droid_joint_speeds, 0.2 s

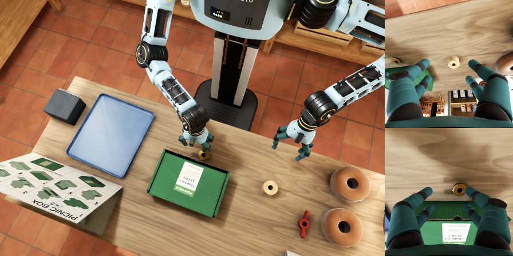R joints 43 6 -56 81 37 -99 -37, 474 0 947, 6 2 -100, -2 100 2, 58, tips 19 -37 131, 19 37 131, -19 37 131, -19 -38 131. L joints 87 90 -104 132 66 -61 -52, 410 318 1029, 34 -6 -94, 17 99 0, 69, tips 18 43 131, 19 -42 131, -19 -43 131, -19 43 131. Torso joints 831. Base. Camera 762 126 1960, -31 -15 -94, -35 94 -3

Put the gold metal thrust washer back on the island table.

[-0.33, 0.93, 0.23, 1.28, 0.10, -0.13, -0.07, 0.48, 0.000, 0.000, 0.000, 0.000, 0.000, 0.000, 0.000, 0.000, 0.000, 0.000, 0.000, 0.000, 0.00, 0.01, 0.00, -0.01, 0.01, 0.01, -0.02, 0.38, 0.000, 0.000, 0.000, 0.000, 0.000, 0.000, 0.000, 0.000, 0.000, 0.000, 0.000, 0.000, 0.000, 0.000, 0.000, 0.00]
